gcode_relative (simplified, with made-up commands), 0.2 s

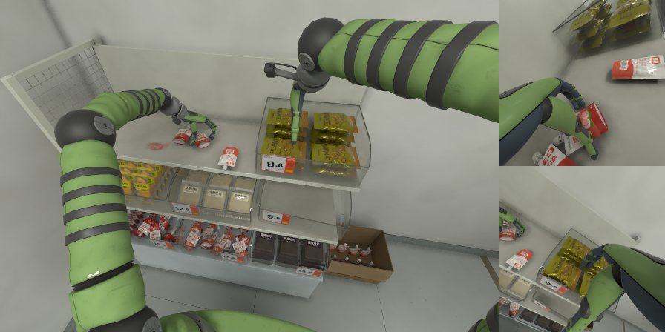R 565 -14 1303, 0 0 -100, 100 0 0, 118, tips 15 -28 141, 23 110 144, 6 110 144. L 774 368 1027, 2 -2 -100, -65 76 -2, 80, tips 15 6 144, 23 -89 144, 6 -90 144. Camera 53 16 1648, 69 13 -71, 18 -98 0

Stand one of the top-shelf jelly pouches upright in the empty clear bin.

T1 G91 G1 X0.0 Y0.0 Z0.0 A0.0 B0.0 C0.0 S104.7
T1 M100 (thumb) 0.0 8.5 1.7
T1 M100 (index) 0.0 -9.4 0.0
T1 M100 (middle) 0.0 -9.4 0.0
T2 G91 G1 X0.0 Y0.0 Z0.0 A0.0 B0.0 C0.0 S61.3
T2 M100 (thumb) 0.0 -9.9 1.9
T2 M100 (index) 0.0 9.4 0.0
T2 M100 (middle) 0.0 9.4 0.0
